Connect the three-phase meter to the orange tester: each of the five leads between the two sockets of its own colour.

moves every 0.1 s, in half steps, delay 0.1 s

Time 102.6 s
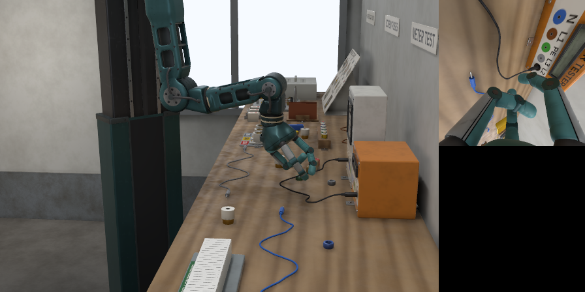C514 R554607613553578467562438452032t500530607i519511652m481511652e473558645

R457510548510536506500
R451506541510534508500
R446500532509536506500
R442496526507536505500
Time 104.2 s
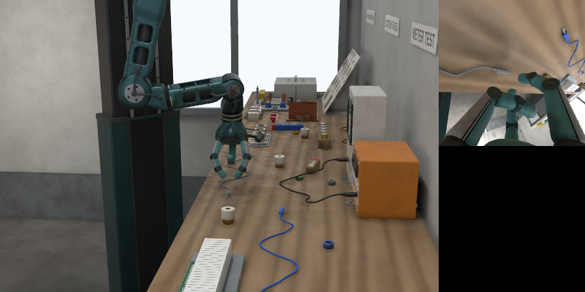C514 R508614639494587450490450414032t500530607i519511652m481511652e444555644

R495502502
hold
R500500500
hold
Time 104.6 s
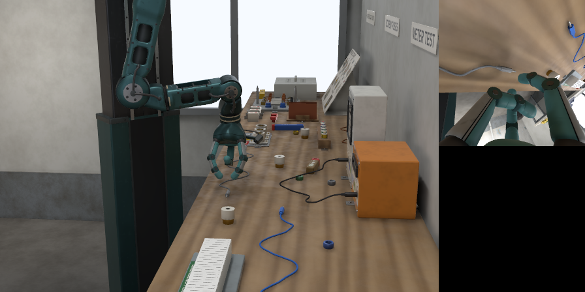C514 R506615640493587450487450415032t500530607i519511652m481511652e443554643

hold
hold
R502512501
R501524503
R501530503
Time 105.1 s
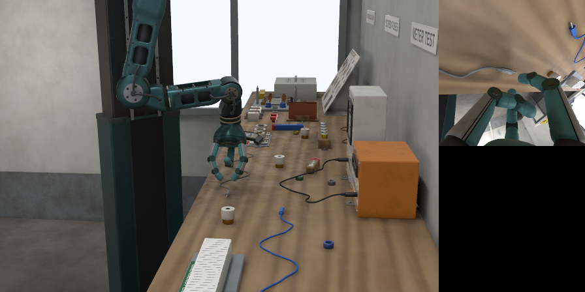C514 R506617640493587450487450414032t500530607i519511652m481511652e443554643

R501534503502498501500
R501534503
R501530503500500500500
R500522500
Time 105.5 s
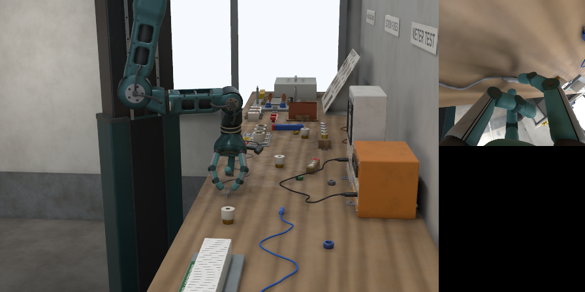C514 R507624640492587451488450414032t500530607i519511652m481511652e444555643

R500514500
hold
hold
hold
hold
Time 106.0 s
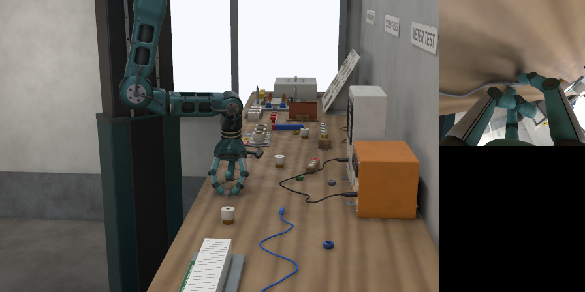C514 R507626640493587451488450414032t500530607i519511652m481511652e445555643

hold
hold
Ri491495500m508495500
Ri480488488m520488489
Ri480488488m520488488
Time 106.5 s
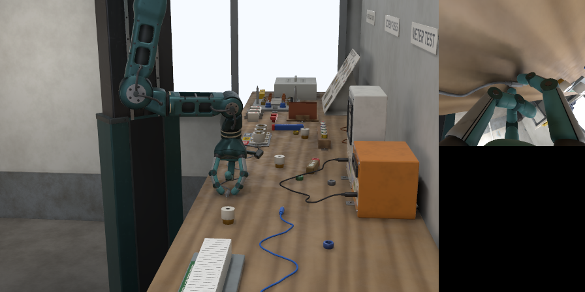C514 R507626640493587451488450414027t500530607i515509652m485509653e445555643

Ri481489486m519489486
Ri481489486m519489486
hold
Rt500500499
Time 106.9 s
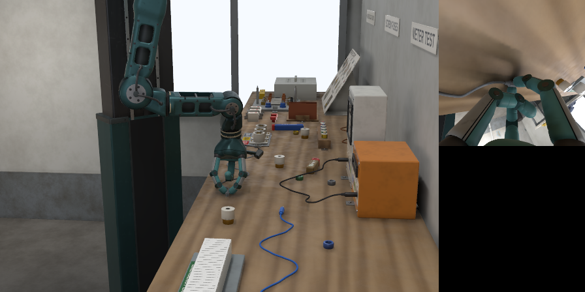C514 R507626640493587451488450414019t500530607i510506649m489506650e445555643

hold
hold
R500490500
R500476500
R500462500
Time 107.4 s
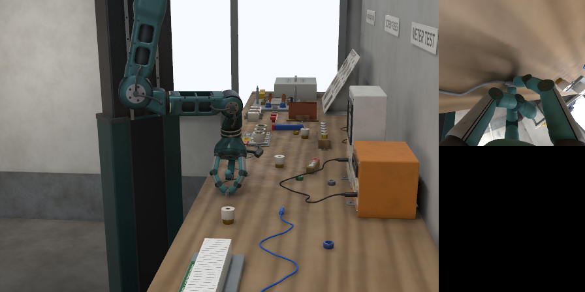C514 R507625640493587451488450414019t500530606i510506649m489506650e445555643

R500456500
R498460499
R498470499
R500484500
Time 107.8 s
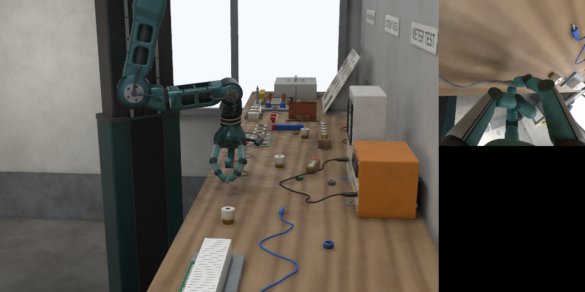C514 R507616640493587451488450414019t500530606i510506649m489506650e444554643

hold
hold
hold
R507490492500492500500
R517478485500482500500
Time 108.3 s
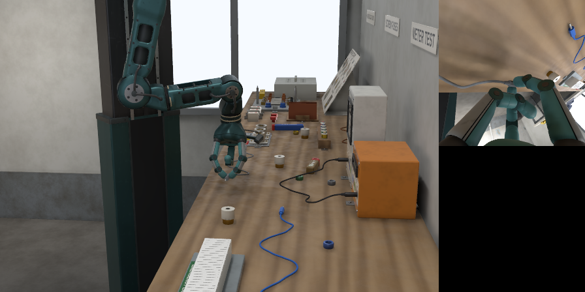C514 R507615640493587451488450414019t500530606i510506649m489506650e444555643

R527468481500474500500
R533464477501468498500
R538466474499466493500
R539470477498466488500
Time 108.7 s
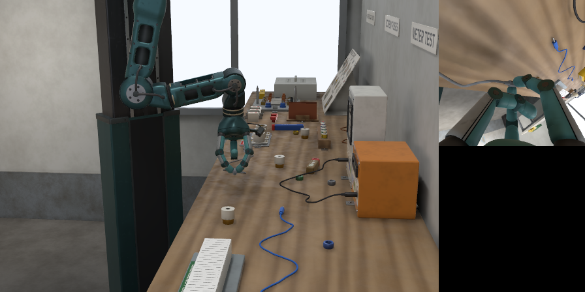C514 R512609636502587451503451413019t500530606i510506649m489506650e446555646

R542476480497466486500
R546482482495468485500
R550492483494468487500
R555500487495466491500
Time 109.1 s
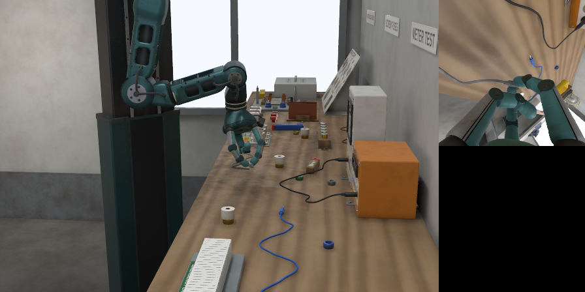C514 R522603632523585452520448417019t500530606i510506649m489506650e447556648

R556506490493464495500
R556510488493464497500
R556512484492466499500
R556512479494466500500
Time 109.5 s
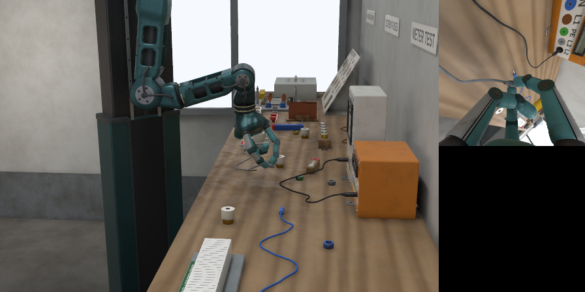C514 R535604629539581457538443427019t500530606i510506649m489506650e454557648

R552512473493464501500
R549512468493464501500
R549512464492466503500
R549512464493466506500
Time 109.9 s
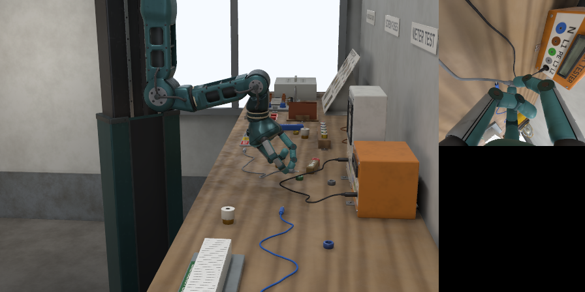C514 R547607624550579465556440443019t500530606i510506649m489506650e464558647

R552512467495464507500
R553510470495464507500
R553508470496466509500
R554508472499466513500
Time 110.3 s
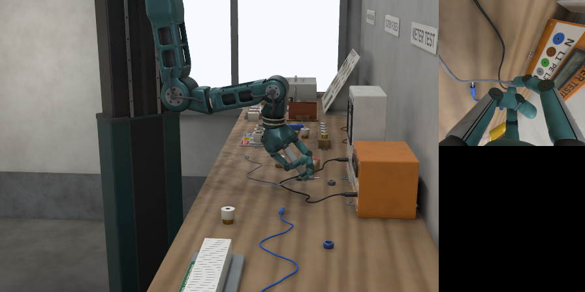C514 R558610616554580475571441463019t500530606i510506649m489506650e477557644

R553510476501468513500
R551512480503470514500
R543514483502478512500
R534514485501486507500
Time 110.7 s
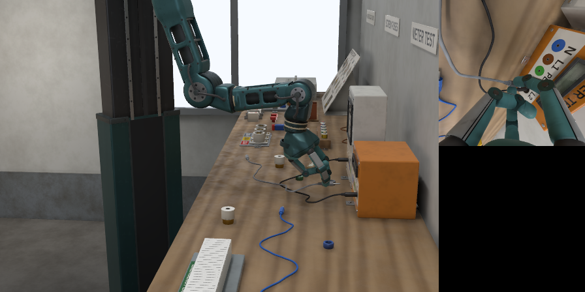C514 R570612611550586489584448482019t500530606i510506649m489506650e493553637

R523514492500492504500
R514510497
R506504500500500500500
hold
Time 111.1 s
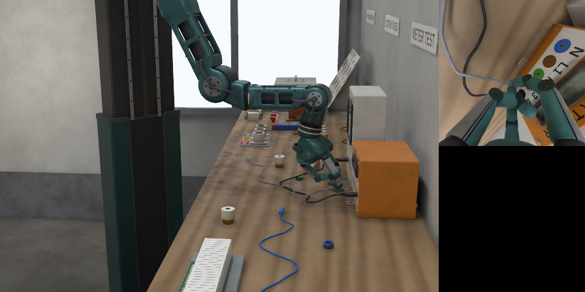C514 R575615609547588493587452488019t500530606i510506649m489506650e502549634

hold
hold
hold
R503500499
R507500499501498503500
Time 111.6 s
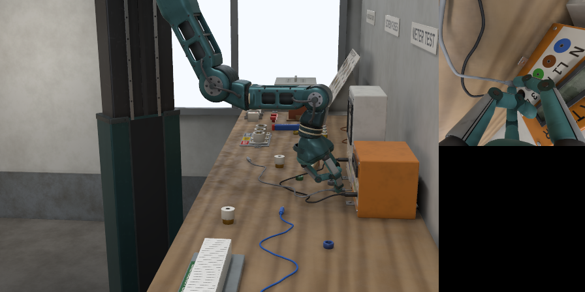C514 R576615609548588493587452487019t500530606i510506649m489506650e502549634

R509500499
R509498499
R509500499
R509500499
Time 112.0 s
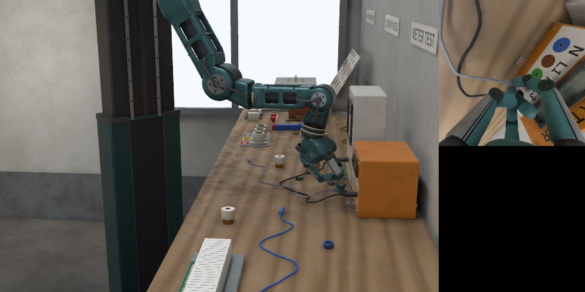C514 R577615609547588494587453488019t500530606i510506649m489506650e504548633

R507498499
R507498499
R510500497
R512500498
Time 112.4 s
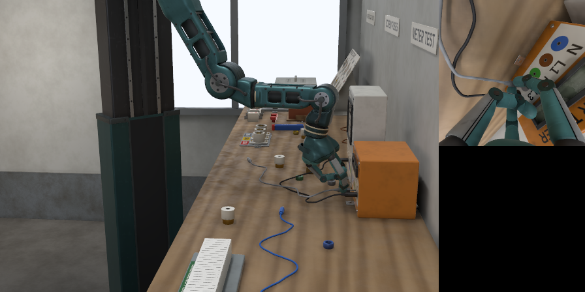C514 R579615609547588494587453488019t500530606i510506649m489506650e506547633

R512500498
R514498497
hold
hold
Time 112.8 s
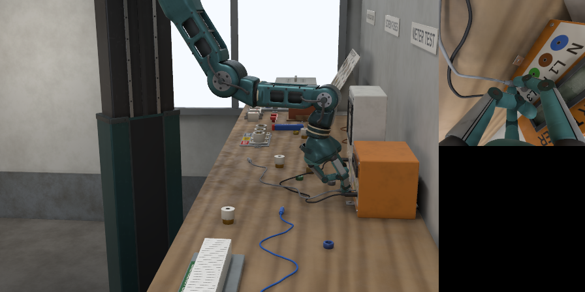C514 R580616609546589494588454488019t500530606i510506649m490506650e508546632

hold
hold
R505498498
Ri498499496m502499496
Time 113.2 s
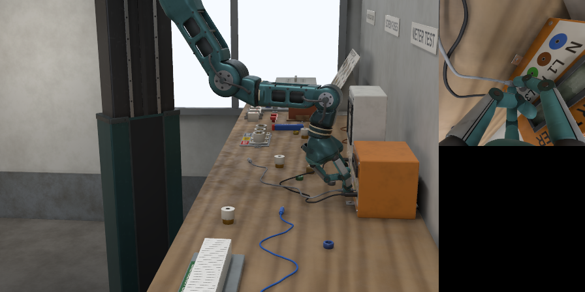C514 R581616609546588494588453488019t500530606i510506649m490506650e508546632

Ri510506498m490506498
Rt500500501
Ri511506499m488507500
Ri504502503m496502503
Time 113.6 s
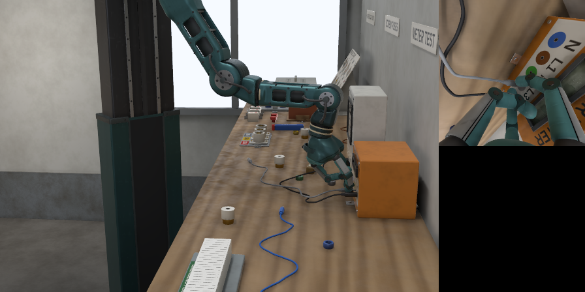C514 R582615609547588494587453488029t500530606i517510647m483510647e509545632

Ri498499504m502499504
Ri496497504m510494502
Ri497498502m510494501
Ri498499501m503498502
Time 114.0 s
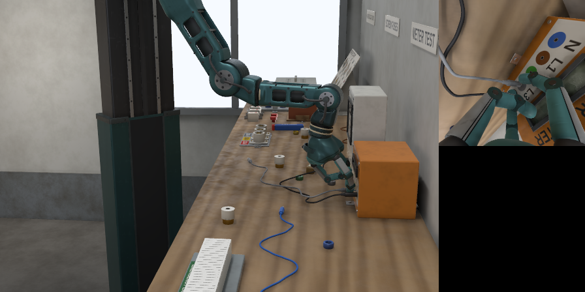C514 R581615609547588494587453488032t500530607i519511651m482510651e509545632

Rm498501502
Rm496502501
Ri500500501m497502500
hold
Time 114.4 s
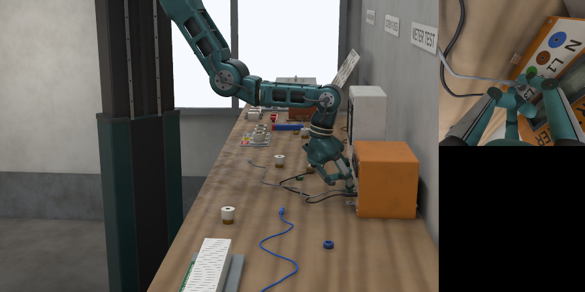C514 R582615609547588494587453488028t500530607i517510652m485509652e509545632

R497500501
R487500501500500496500
R477500504499500493500
R475502503
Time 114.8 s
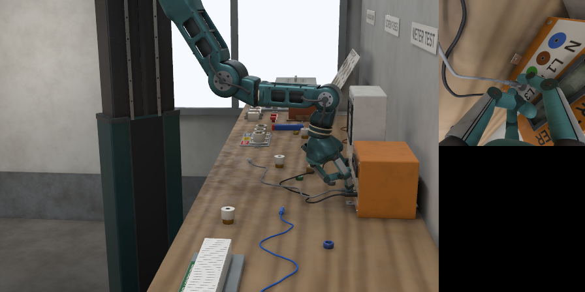C514 R580615609548588494587452488030t500530607i518510653m483510652e507547632

R480502503
hold
R497502501
hold
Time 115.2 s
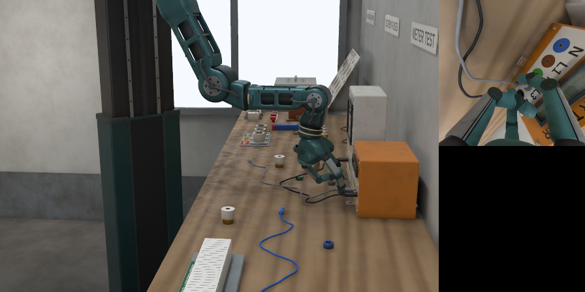C514 R576615609550587493586450488030t500530607i518510653m483510652e502549634

R500502500
hold
hold
Ri491495500m509495500
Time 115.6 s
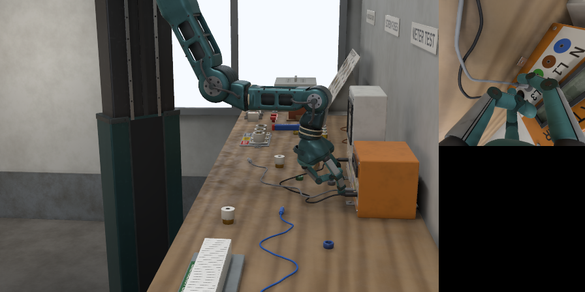C514 R576616609549587493586450488030t500530607i518510653m483510652e501549634

Ri480488488m520488488
Ri480488488m520488488
Ri481489486m519489486
Ri481489486m519489486
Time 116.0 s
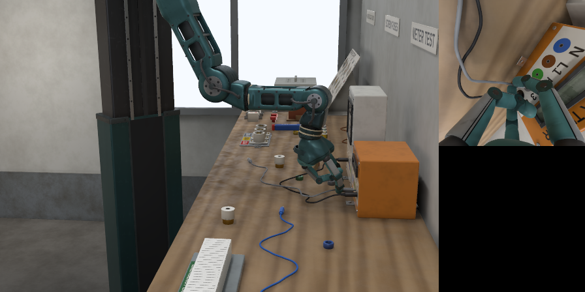C514 R576616609550587493586450488017t500530607i509505650m492505649e501549634

hold
Rt500500499
hold
hold
R509500499
